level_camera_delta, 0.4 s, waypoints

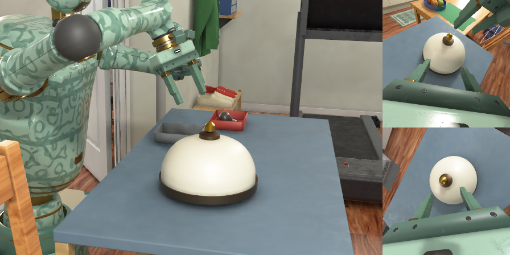R 3 285 1224, 43 89 -16, -74 24 -63, 65. L -2 308 1368, 26 59 -76, -94 -1 -33, 75. Base. Camera 526, 1 29 96, 100 -2 0

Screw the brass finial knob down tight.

R462478514457458474503 L500499500500500499500 B500500500
